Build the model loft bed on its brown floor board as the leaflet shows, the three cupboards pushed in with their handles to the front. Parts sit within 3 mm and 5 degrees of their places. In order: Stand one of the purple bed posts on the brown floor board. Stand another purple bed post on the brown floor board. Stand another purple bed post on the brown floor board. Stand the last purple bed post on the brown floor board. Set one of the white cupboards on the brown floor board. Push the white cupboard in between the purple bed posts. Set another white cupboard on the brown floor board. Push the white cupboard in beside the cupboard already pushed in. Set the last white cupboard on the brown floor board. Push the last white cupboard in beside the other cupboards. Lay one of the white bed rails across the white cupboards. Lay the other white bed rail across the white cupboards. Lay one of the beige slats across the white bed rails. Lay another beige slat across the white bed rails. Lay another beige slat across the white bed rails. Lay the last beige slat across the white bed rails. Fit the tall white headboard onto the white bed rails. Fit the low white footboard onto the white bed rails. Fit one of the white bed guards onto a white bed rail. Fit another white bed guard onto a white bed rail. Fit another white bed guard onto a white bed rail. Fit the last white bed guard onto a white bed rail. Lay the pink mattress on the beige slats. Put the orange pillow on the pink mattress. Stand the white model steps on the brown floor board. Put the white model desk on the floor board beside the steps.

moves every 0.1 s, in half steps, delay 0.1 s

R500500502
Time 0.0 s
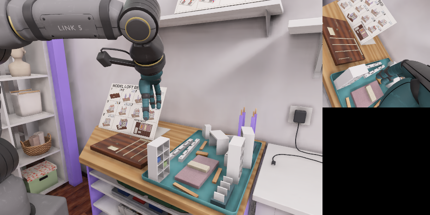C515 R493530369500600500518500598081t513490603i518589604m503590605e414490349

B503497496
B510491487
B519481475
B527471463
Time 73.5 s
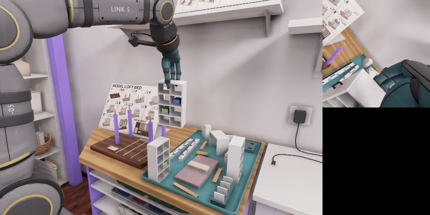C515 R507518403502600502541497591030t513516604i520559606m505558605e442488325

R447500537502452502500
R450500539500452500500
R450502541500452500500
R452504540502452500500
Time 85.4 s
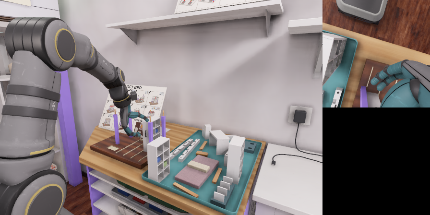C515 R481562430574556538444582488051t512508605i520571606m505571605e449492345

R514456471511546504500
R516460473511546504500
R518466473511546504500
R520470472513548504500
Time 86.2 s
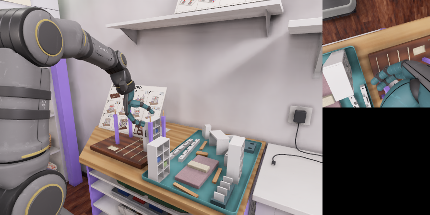C515 R488550418582558499446577535051t512508605i520571606m505571605e446490338

R526488475512546502500
R528492475512546502500
R531494477512546502500
R533496476514546502500
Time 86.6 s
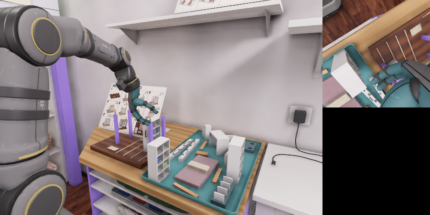C515 R492548414578560481457573554051t512508605i520571606m505571605e446490337

R533498478514546502500
R533498478514548502500
R533500480514546502500
R535498480514546502500
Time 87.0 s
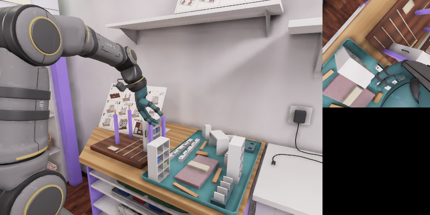C515 R497548410570563466474567570051t512508605i520571606m505571605e447490336

R538498482516546501500
R538498482516546501500
R538500484516546501500
R538498484516546499500
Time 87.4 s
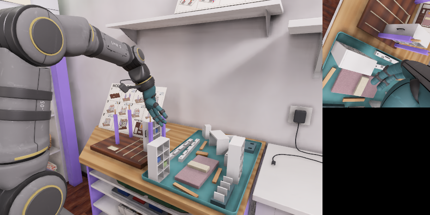C515 R503548406558567454494559580051t512508605i520571606m505571605e448490337

R538498486516546499500
R537498488516542499500
R527500492512530500500
hold
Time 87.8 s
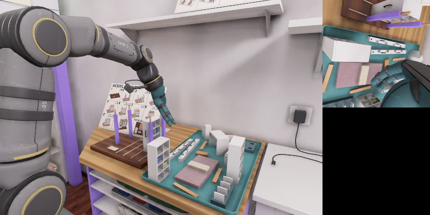C515 R508548404547571448513553584051t512508605i520571606m505571605e449490338

hold
hold
hold
R516498497506514499500
R529498493512530498500
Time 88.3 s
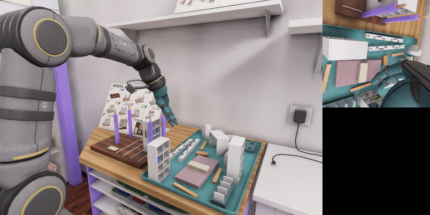C515 R509548404545572447517551584051t512508605i520571606m505571605e449490338

R539498490516542497500
R541500489518546497500
R541498491518546497500
R543498493520546497500
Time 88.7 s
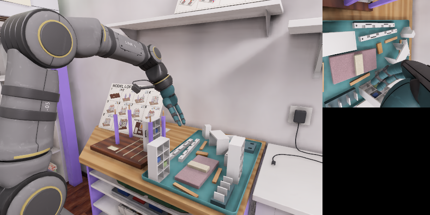C515 R514548402533577445537543582051t512508605i520571606m505571605e451491339

R546498495520544497500
R546500495520544497500
R546498495518544497500
R544498495517544495500
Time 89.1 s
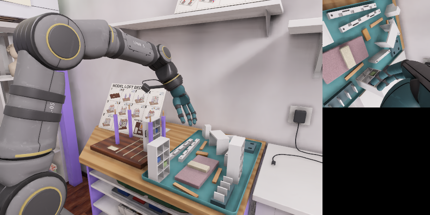C515 R522548401518583447561532572051t512508605i520571606m505571605e454492343

R544498497519544495500
R544500497519544495500
R546500499519544495500
R546500499519544495500
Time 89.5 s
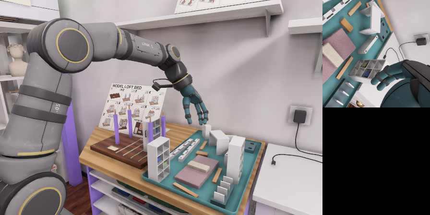C515 R529548401507588454579523556051t512508605i520571606m505571605e457494346

R546500499519544493500
R544502499519544493500
R544504499519544493500
R545504501521544493500
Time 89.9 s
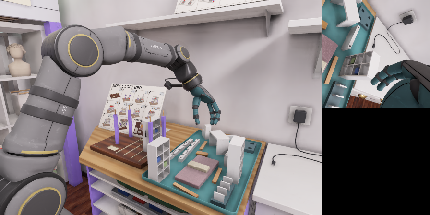C515 R536549401500592462591516538051t512508605i520571606m505571605e459496349

R547504503521544493500
R545504505521544493500
R545504505521544493500
R546506507521542493500
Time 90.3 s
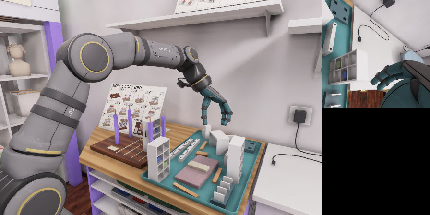C515 R544550402495597476599508511051t512508605i520571606m505571605e464500354

R548508506521542491500
R546510511521542491500
R547512513521544491500
R547514515520544489500
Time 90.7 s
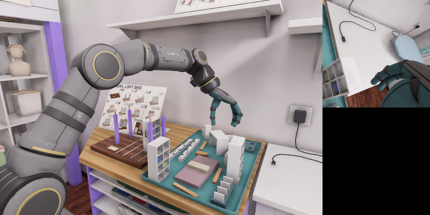C515 R551551404495599487599504490051t512508605i520571606m505571605e467503357

R547514517520542489500
R547516517518542489500
R545520517518542489500
R543528517518540489500
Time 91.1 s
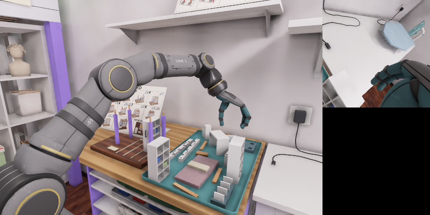C515 R560554407500600501593500462051t512508605i520571606m505571605e475514364

R534540513516532489500
R526548510511522492500
R513538506508512497500
hold
